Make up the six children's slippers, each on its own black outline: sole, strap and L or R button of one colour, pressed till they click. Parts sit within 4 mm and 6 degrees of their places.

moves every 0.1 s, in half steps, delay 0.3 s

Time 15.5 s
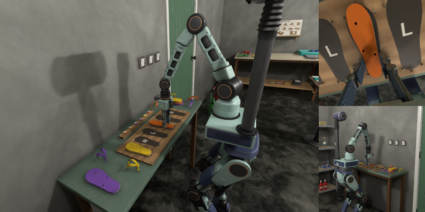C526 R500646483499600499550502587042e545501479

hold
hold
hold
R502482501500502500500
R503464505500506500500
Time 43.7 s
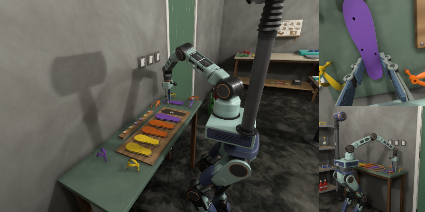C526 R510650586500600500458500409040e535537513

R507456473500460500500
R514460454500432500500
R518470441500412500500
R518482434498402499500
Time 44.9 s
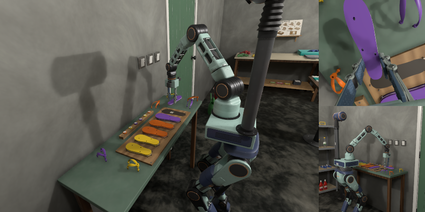C526 R517638557500600502585501448038e551510500

R519492432498400499500
R519496432497400501500
R517506436499404502500e537484489
R517520444500418500500
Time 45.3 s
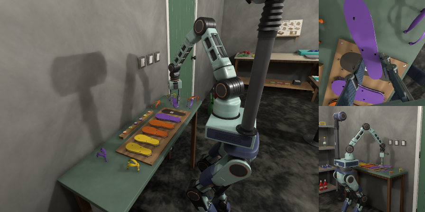C526 R521636542500600502597500523038e560503494

R510532465498448499500
R503536486498478499500
R501524496
hold
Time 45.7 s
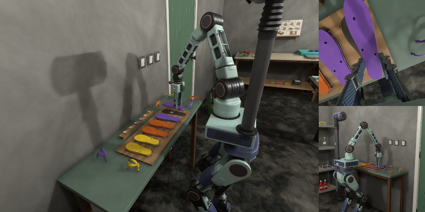C526 R526638529499600502558499581038e567499491

hold
hold
R499508502499498502500
R499516502
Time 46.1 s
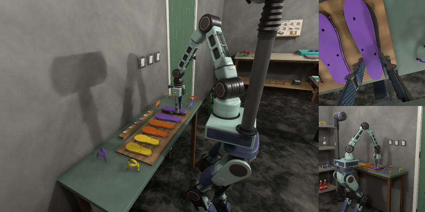C526 R526643526499600501550500586038e565501494

R501520503500500500500
R500518500500500500529
R500512500500500500500
hold
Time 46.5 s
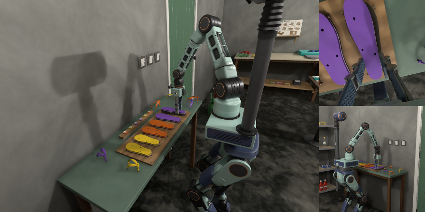C526 R526644527498600500549501587038e565502495

hold
hold
hold
hold
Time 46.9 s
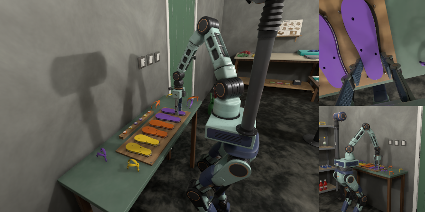C526 R526647527499600500549501587056e564503497

hold
R499482502
R500464506500506500500
R500454523500528500500
R500454544498552499467
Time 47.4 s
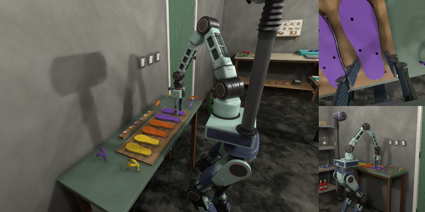C526 R526646527499600500549500587068e565503496

R500466568498574499500
R500480580501590498500
R501488585501596498500
R501490585501596498500e480524527
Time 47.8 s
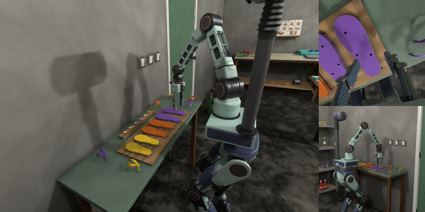C526 R526637534498600500572501569066e566500493

R503492585501596498500
R502492587503598499500
R501492585503596499500
R501492585503596499500
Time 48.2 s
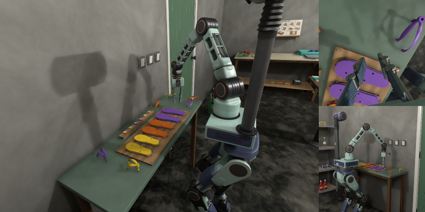C526 R526634553500600500600500504035e562504497

R501492585502596501500
R501490585502596501500
R501492583501596498500
R501492585501596498500e480556540
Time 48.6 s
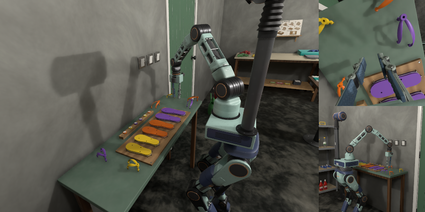C526 R527632572500600500576500435035e556511504

R501494585502596501500
R505496586502596501500
R501508577503586499500
R499524565503574499500
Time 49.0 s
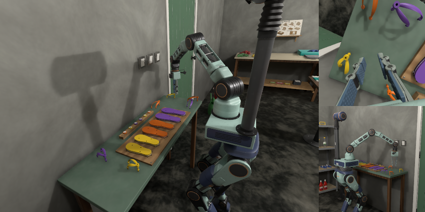C526 R527630590501600499512499401034e550523512

R499532540502546501500
R501534517502518501500
R501520504
hold
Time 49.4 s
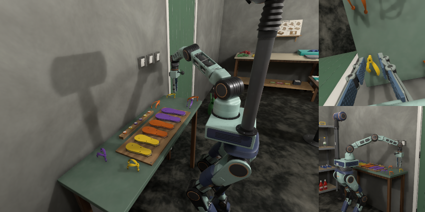C526 R528633605500600499454499411035e547540522

R499498502502500501500
hold
R500502500
R500512500
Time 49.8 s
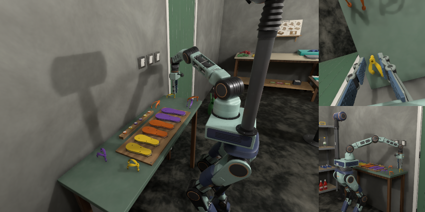C526 R528636606500600499450500413035e547545524

R500520500
R500524500
R502522501500500500466
R502514501
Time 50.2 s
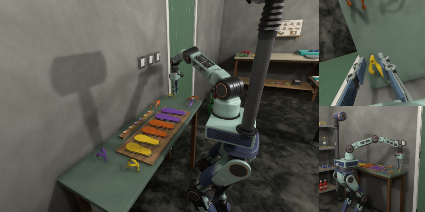C526 R528638607500600500450500413035e547545524

R500508500
hold
hold
hold
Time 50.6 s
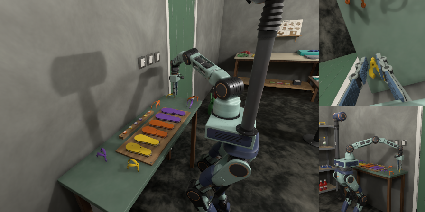C526 R528642607500600500450500413018e547547525

hold
R497484495500496500500
R492466487500490500500
R479458455500474500500
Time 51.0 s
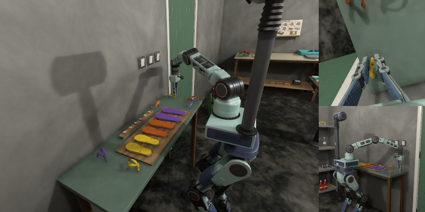C526 R528642607500600500450500413015e547547525

R466462421500454500500
R453472397500438500500
R446484385498430499500
R444492378498428499500
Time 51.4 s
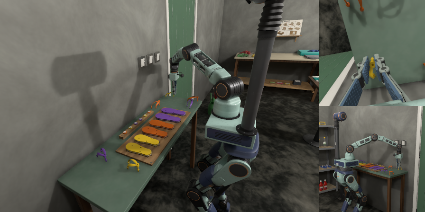C526 R523634597500600501469500405015e545534517

R444492378498428499500e502438439
R447492376498428499500e504446444
R446494378496428499500e502454446
R444494378498428499500e500460449
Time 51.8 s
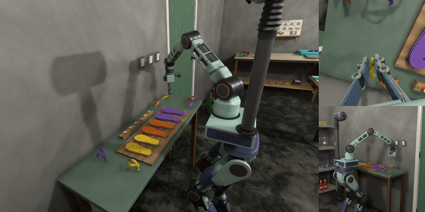C526 R512632574500600501516501401015e543520505

R446494380498428499500
R446492380498428499500
R446492380498430499500
R444494380497428501500
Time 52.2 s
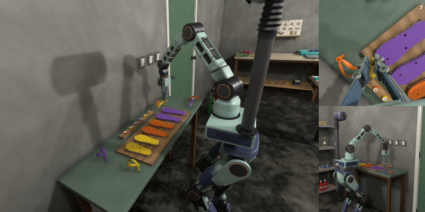C526 R500631547500600501566501425015e543509493

R444494380497428501500
R444494378498428499500
R444492378498428499500
R445494382498428499500
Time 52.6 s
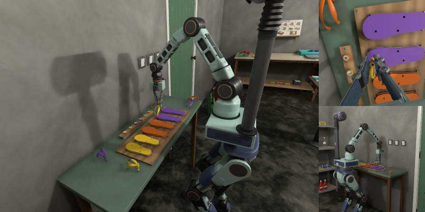C526 R486629517500600501598500478015e542502480

R446494380497426501500e484502478
R446494378497428501500e481506481
R446492380498430499500e475510479
R444494380500428500500e467514478
